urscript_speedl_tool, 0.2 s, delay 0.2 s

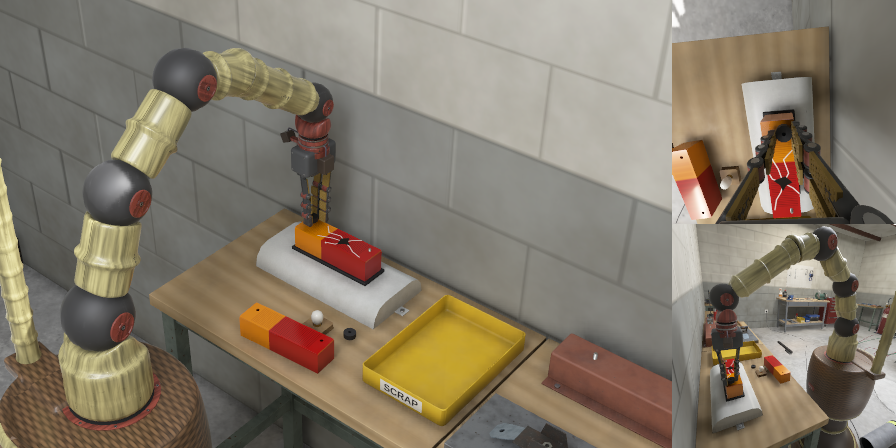R -51 1326 1928, -1 100 -1, 68 1 73, 23. Camera 1460, 0 57 82, 100 0 0

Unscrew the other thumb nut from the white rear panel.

speedl(in_tool([0.008, 0.007, 0.000, 0.04, 0.01, -2.25]), a=5)
rq_move(255)
